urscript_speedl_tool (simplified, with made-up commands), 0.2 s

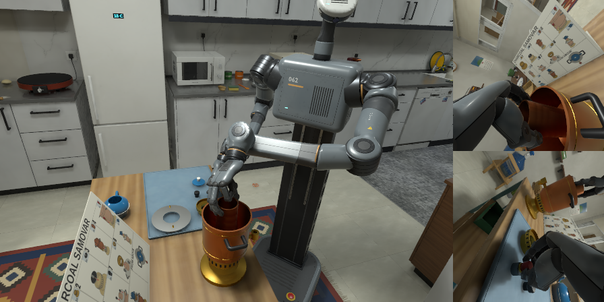R -35 734 1003, -49 87 -8, 1 -8 -100, 11, tips 15 33 123, 25 62 124, 6 59 124, -14 43 56. L 25 525 643, 23 90 -36, 70 10 71, 57, tips 17 -9 124, 27 -82 125, 6 -83 124, -14 -43 57. Base. Camera 781, 2 47 88, 100 -5 0

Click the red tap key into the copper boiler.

right: speedl(in_tool([0.000, 0.000, 0.000, 0.00, 0.00, 0.00]), a=5)
right: rq_move(255)
right: set_thumb([0.000, 0.000, 0.000])
right: set_index([0.000, 0.000, 0.000])
right: set_middle([0.000, 0.000, 0.000])
right: set_ring([0.000, 0.000, 0.000])
left: speedl(in_tool([0.000, 0.000, 0.000, 0.00, 0.00, 0.00]), a=5)
left: rq_move(143)
left: set_thumb([0.000, 0.000, 0.000])
left: set_index([0.000, 0.000, 0.000])
left: set_middle([0.000, 0.000, 0.000])
left: set_ring([0.000, 0.000, 0.000])
set_base([0.000, 0.000, 0.00])
